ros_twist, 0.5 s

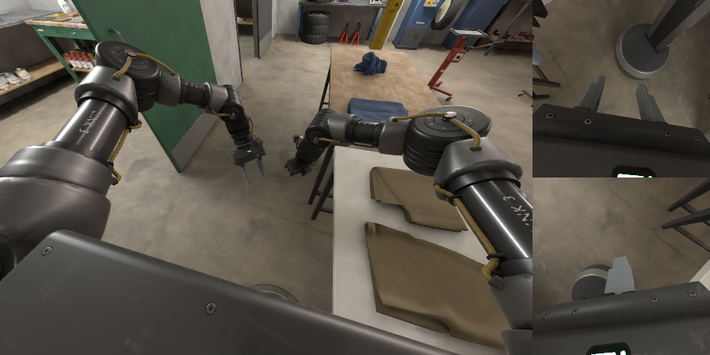R 598 26 93, 18 18 -97, 70 -71 0, 0. L 506 161 140, -41 -40 -82, -70 71 0, 50. Base. Head 15 52. Camera 123 20 665, 59 16 -79, 26 -97 0

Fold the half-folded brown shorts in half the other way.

right_twist: {linear: {x: 0.000, y: 0.000, z: 0.000}, angular: {x: 0.00, y: 0.00, z: 0.00}}
right_gripper: {position: 0.000}
left_twist: {linear: {x: 0.000, y: 0.000, z: 0.000}, angular: {x: 0.00, y: 0.00, z: 0.00}}
left_gripper: {position: 0.050}
cmd_vel: {linear: {x: 0.264, y: 0.000}, angular: {z: -0.002}}
head: {pan: 0.00, tilt: 0.00}
